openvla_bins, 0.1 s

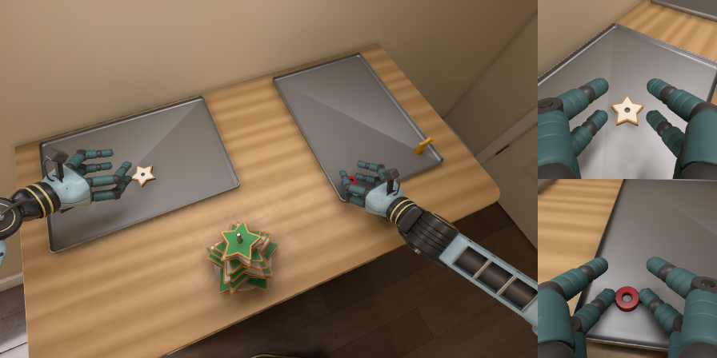R 204 -8 724, -46 -51 73, 87 -43 25, 35, tips 19 -26 131, 19 26 131, -19 20 133, -19 -20 133. L -323 -25 631, 46 -41 79, 83 50 -22, 35, tips 19 26 131, 19 -26 131, -19 -29 131, -19 28 132. Base. Camera 668, 4 -45 -89

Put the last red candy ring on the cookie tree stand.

128 128 128 128 128 128 81 128 128 128 128 128 128 128 127 128 128 130 128 128 128 128 128 128 128 80 128 128 128 128 128 128 128 128 128 128 128 128 128 128 128
